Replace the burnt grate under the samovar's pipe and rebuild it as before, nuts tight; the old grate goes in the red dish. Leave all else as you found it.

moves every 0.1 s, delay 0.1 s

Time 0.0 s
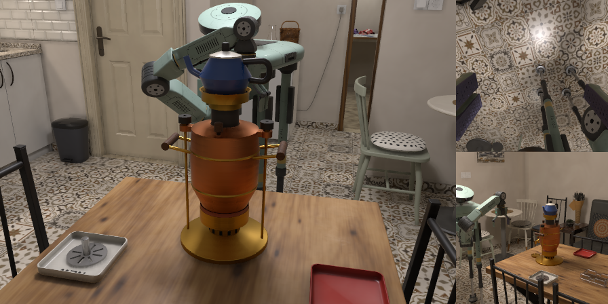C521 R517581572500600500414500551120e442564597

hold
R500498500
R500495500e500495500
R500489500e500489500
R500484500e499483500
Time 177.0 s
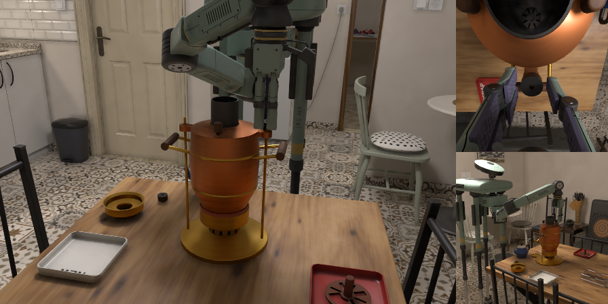C521 R524556453500600500499500600037e473530519

R500500500500440500500e500499501
R500500500500439500500e500499501
R500500500500439500500
R500500500500439500500e500499500
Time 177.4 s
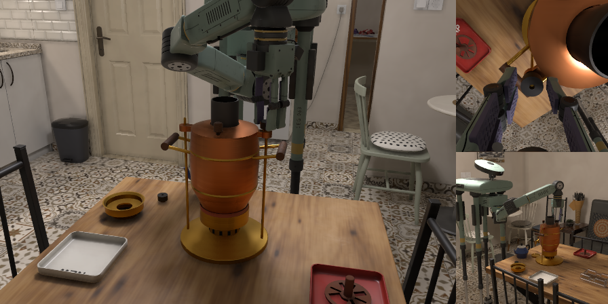C521 R523556454500600500423500564037e473531519

R500501500500438500500
R500499500500438500500
R500500500500452500500
R500500499500476500500
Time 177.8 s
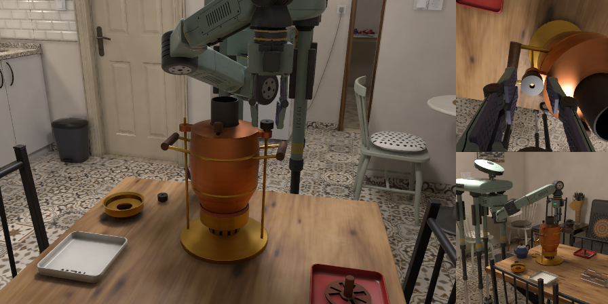C521 R524556454500600500400500492037e473532518

R500500500
hold
hold
R500500500500500500481
hold
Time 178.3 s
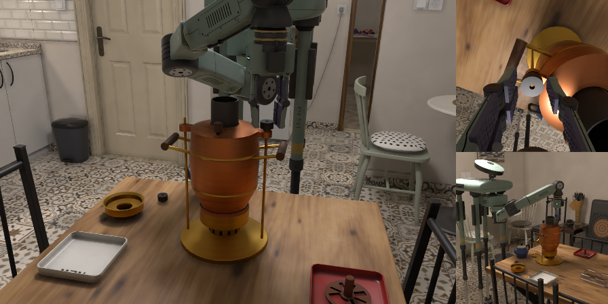C521 R523556453500600500402500480037e473533517

hold
hold
hold
hold
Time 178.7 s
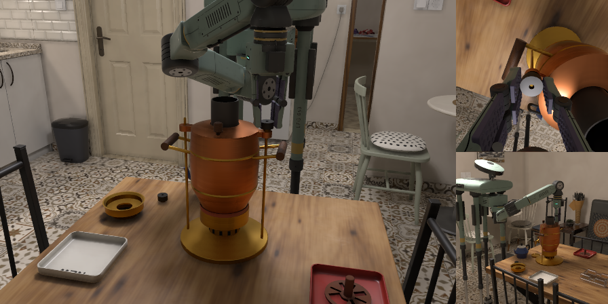C521 R523556453500600500402500480026e473533517

hold
hold
R500500500500512500500
R500500500500535500500e500490506
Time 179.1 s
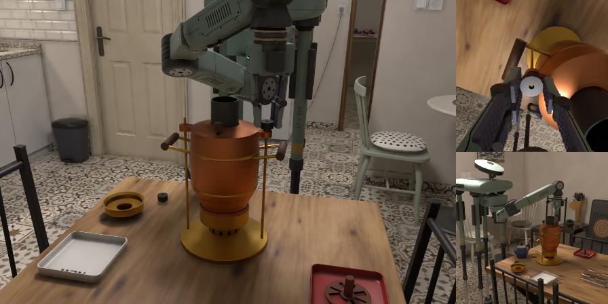C521 R523556453500600500401500486026e473533518

R501500500500552500500
R501500500500557500500
R501500500500558500500
R500500500500557500500
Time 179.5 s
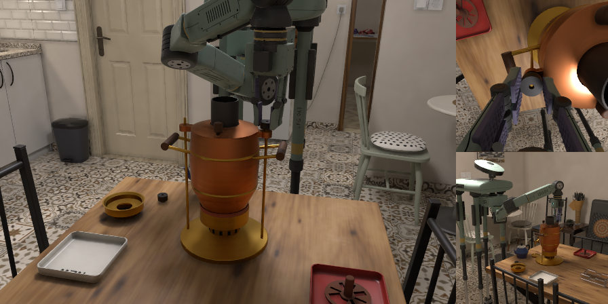C521 R523556454500600500421500561026e473527521

R500500500500557500500
R500500500500559500500
R500500500500559500500
R500500500500558500500e501494503
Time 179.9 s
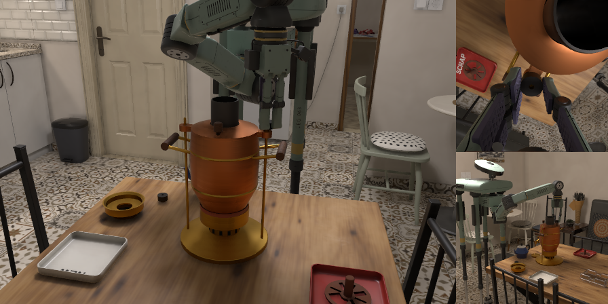C521 R523556454500600500492500600026e474522524

R500500500500558500500e501497501
R500500500500558500500e500501498
R500500500500559500500e500500500
R500500500500559500500e500502499
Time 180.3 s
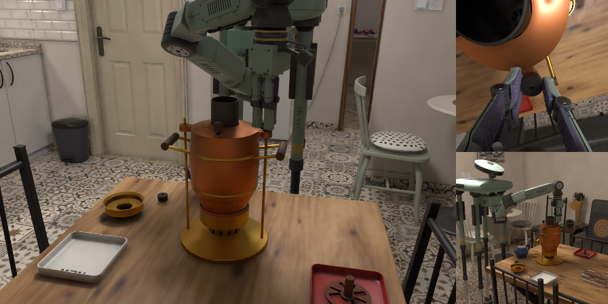C521 R524556454500600500569500572026e474521524

R500500500500559500500
R500500500500557500500e500500500
R500500500500559500500
R500500500500557500500e499503499
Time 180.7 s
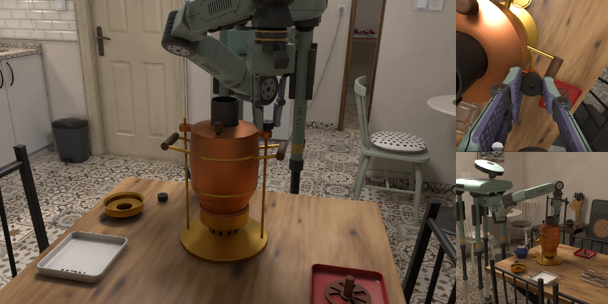C521 R524556453500600500600500496026e474521525

R500499501500559500500
R500499501500558499500e498504498
R500499501500558499500
R500499501500558499500e499504498
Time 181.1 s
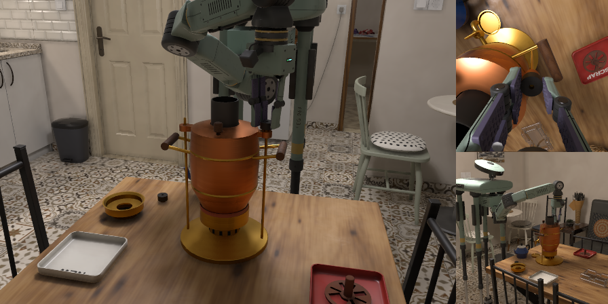C521 R523556453500600500564500423026e474521524

R500499501500547500500
R500499501500522500500
R500499501500506500500e498502500
hold
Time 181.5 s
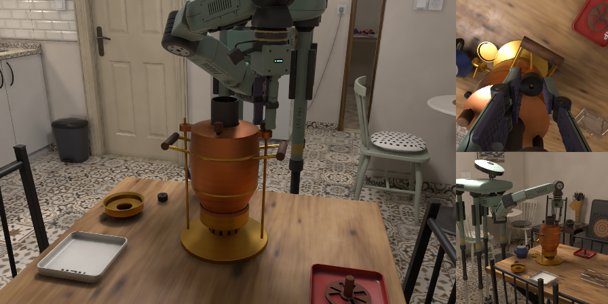C521 R523556453500600500526500404026e474521524

hold
hold
R500499501500500500511
hold
hold
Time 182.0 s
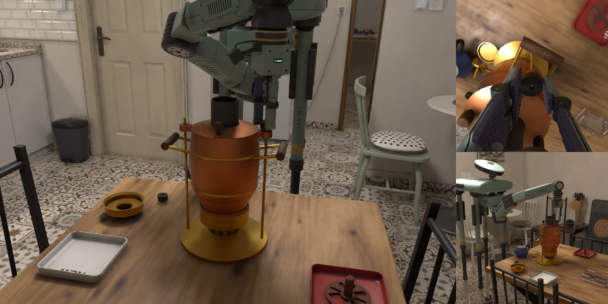C521 R523556453499600500526500403028e474521524

hold
hold
hold
R500494500
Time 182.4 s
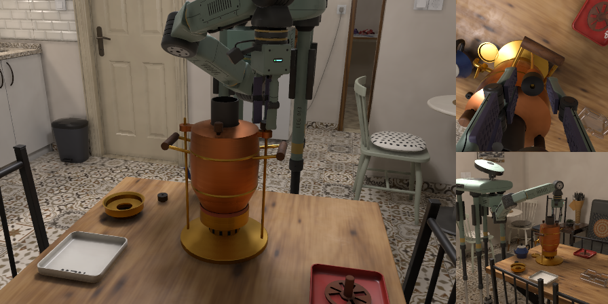C521 R523556454499600500526500403037e474522524

R500483500
R499474508500496500500
R497473522500490500500
R493480537500483500500
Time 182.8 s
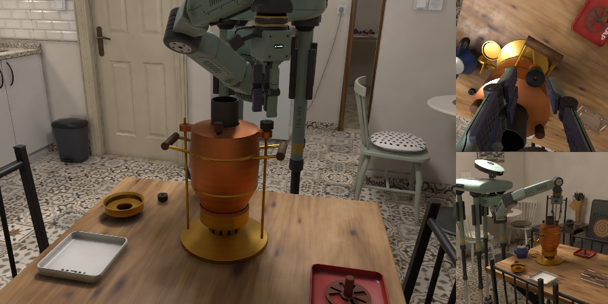C521 R523548456500600500530500405037e475519525

R490490547500478500500
R483498550500475500500
R473502547501473500500
R463503539501473500500e467524527
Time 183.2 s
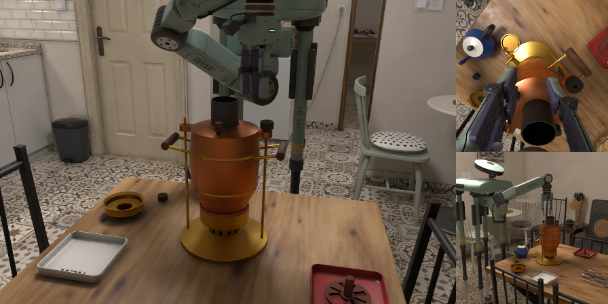C521 R517544475499600499558499419037e465518536

R455505531501473500500e469525528
R451506524501475500500e474517534
R450506522501476500500e480508539
R448506522501475500500e483506542
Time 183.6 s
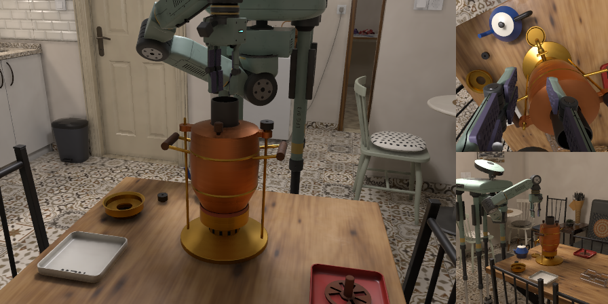C521 R496546488500600499587499450037e450528554

R448507522501474501500e485506542
R450511520501474501500e487509539
R451517520501472501500e489510539
R456525518500472500500e493507540
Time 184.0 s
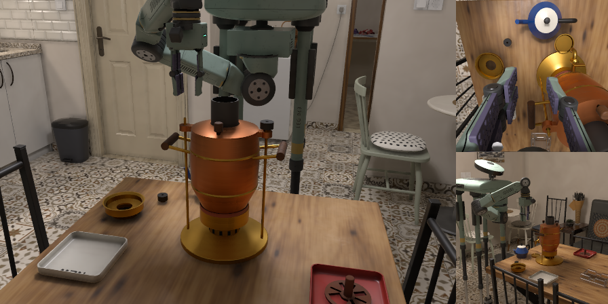C521 R475551497500600500599500486037e444532571

R462534516500470500500e496503542
R469542513500470501500e499501538
R478547509500472501500e497508528
R486552505500475501500e494519518
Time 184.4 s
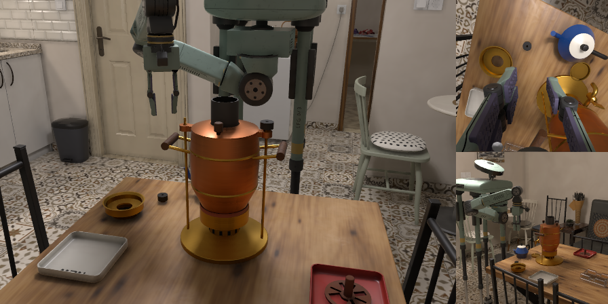C521 R462565502500600500597500523037e442533584

R493555502500477500500e495517513
R497555501500479500500e495519509
R499554501500479500500e493525506
R500553500500480500500
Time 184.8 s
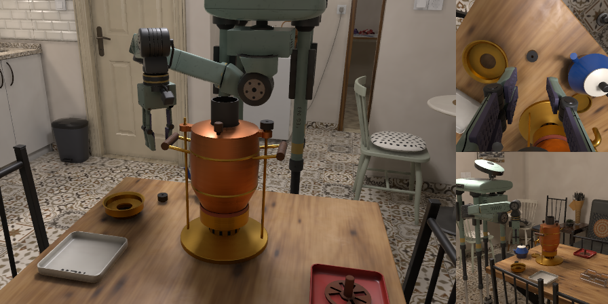C521 R459591503500600500582500557037e439543590

R500553500500481500500
R501547500499483500500
R500537500499486501500
R500523500500491501500
